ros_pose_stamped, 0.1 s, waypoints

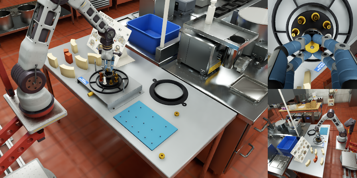R 740 -4 149, 0 0 -100, -83 -56 0, 1, tips 18 -9 146, 18 8 146, -18 8 146, -18 -8 146. Base. Camera 31 -988 1012, 52 55 -65, 74 -67 3
pose: {position: {x: 0.7399, y: -0.0038, z: 0.1486}, orientation: {x: -0.884, y: 0.468, z: 0.001, w: 0.001}}
gripper: {position: 0.0006}
thumb: {thumb_x: 0.0184, thumb_y: -0.0089, thumb_z: 0.1462}
index: {index_x: 0.0184, index_y: 0.0078, index_z: 0.1459}
middle: {middle_x: -0.0184, middle_y: 0.0084, middle_z: 0.1458}
ring: {ring_x: -0.0184, ring_y: -0.0085, ring_z: 0.1456}
base: {forward: 0.0000, left: 0.0000, turn_left: 0.000}

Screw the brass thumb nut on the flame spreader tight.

pose: {position: {x: 0.7405, y: -0.0033, z: 0.1483}, orientation: {x: -0.770, y: 0.639, z: 0.002, w: -0.002}}
gripper: {position: 0.0021}
thumb: {thumb_x: 0.0186, thumb_y: -0.0094, thumb_z: 0.1463}
index: {index_x: 0.0184, index_y: 0.0088, index_z: 0.1459}
middle: {middle_x: -0.0184, middle_y: 0.0068, middle_z: 0.1450}
ring: {ring_x: -0.0184, ring_y: -0.0090, ring_z: 0.1454}
base: {forward: 0.0003, left: -0.0001, turn_left: 0.000}
